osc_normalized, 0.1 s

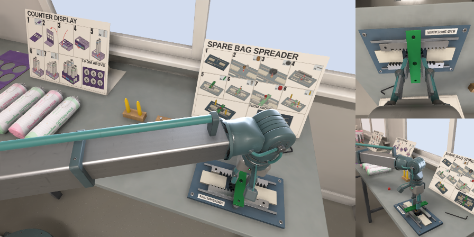R 473 -836 68, 0 0 -100, 1 100 0, 27. Base. Camera 178 -721 617, 64 18 -75, 29 -96 2

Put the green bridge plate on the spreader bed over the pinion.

[0.000, 0.000, -0.012, 0.000, 0.000, 0.000, 0.67, 0.000, 0.000, 0.000]
